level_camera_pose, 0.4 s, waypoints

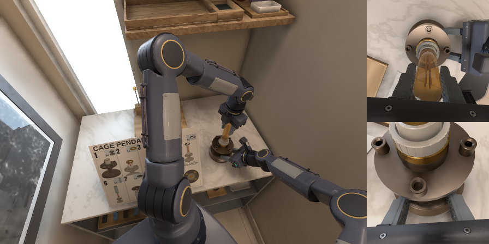R 220 774 436, -48 70 52, 73 0 68, 50. L 195 603 464, 0 100 0, 55 0 -84, 34. Base. Head 54 50. Camera 1541, 0 77 64, 100 0 0
R555693359452570552573500568050 L549651366500600500555500416034 B500500500 E500500

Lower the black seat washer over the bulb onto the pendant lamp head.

R555695359452571552573500568050 L549649366500600500555500416043 E499500
